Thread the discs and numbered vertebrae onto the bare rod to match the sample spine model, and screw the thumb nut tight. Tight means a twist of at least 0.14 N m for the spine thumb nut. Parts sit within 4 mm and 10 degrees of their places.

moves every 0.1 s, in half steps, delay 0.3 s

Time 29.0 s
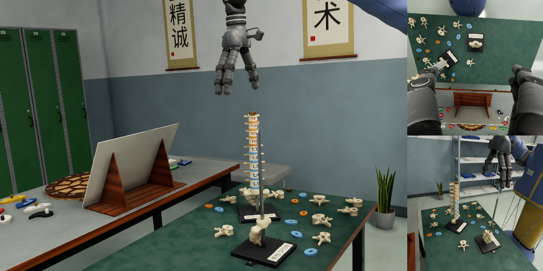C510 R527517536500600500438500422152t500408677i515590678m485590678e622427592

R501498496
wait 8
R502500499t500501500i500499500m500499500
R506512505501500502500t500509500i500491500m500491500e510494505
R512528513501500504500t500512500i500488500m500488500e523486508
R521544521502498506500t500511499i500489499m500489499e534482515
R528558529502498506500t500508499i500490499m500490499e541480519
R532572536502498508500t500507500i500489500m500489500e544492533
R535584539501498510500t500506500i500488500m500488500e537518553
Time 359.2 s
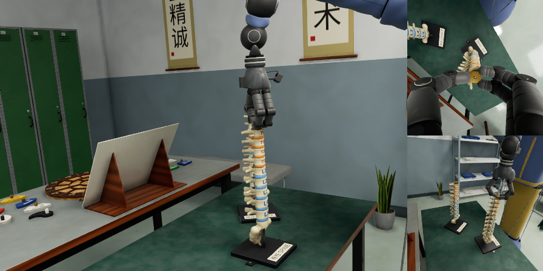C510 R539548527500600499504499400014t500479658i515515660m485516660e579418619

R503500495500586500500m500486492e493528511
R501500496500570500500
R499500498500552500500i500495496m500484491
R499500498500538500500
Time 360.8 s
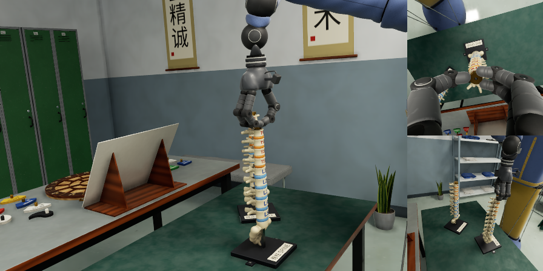C510 R540547527501600500418501442014t500479658i515511657m485520661e577426622

R498464499t500484508i500531511m500518507e516452491
R501450496500500500500t500488508i500519510m500511507e525432486
R503436495i500508507m500506506e527438492
R503424495e527448500
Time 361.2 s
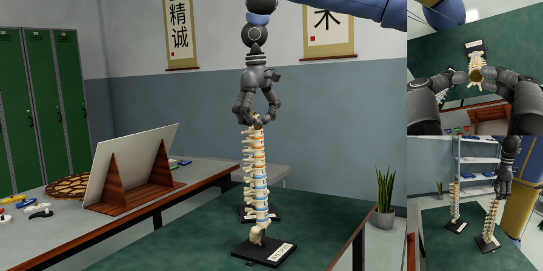C510 R539544527501600500418500443039t500468659i515528659m485532662e579421622

R501420498t500498501
R501430498t500499501
R501448498t500500499
R501466496t500501499
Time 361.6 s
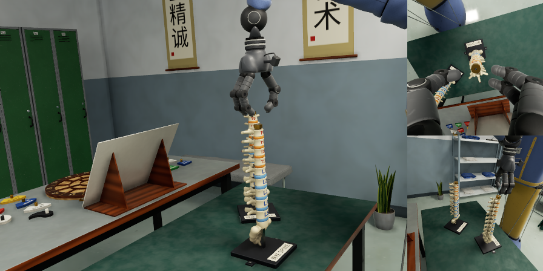C510 R540531527500600500418500443060t500459667i515541669m485541669e585408621

R499476496t500499500
R501488496t500499501
hold
hold
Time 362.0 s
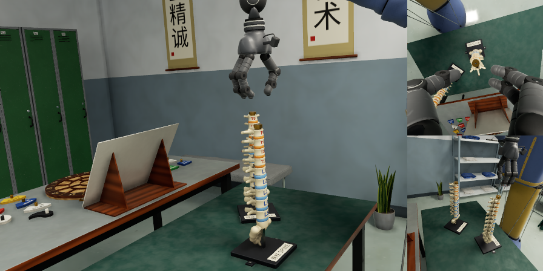C510 R539521527500600500418500443060t500459667i515541669m485541669e587404621

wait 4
R503498495
hold
hold
hold
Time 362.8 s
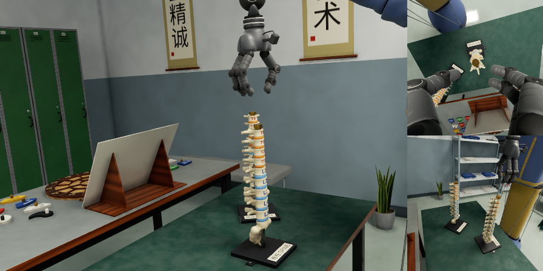C510 R539520527501600500418500443061t500458668i515541669m485541669e587404621

hold
hold
hold
hold
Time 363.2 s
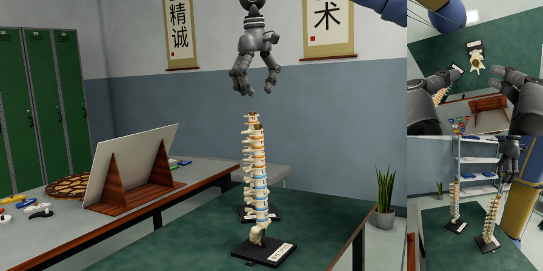C510 R540520527501600500418500443061t500458668i515541669m485541669e587404621

hold
hold
hold
hold
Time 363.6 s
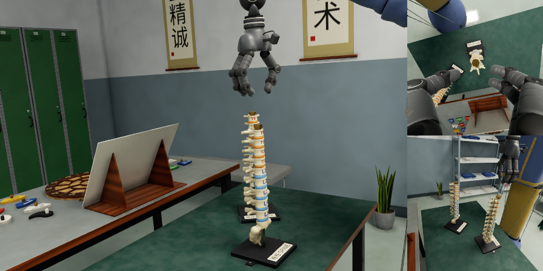C510 R540520527501600500418500443061t500458668i515541669m485541669e587404621

done
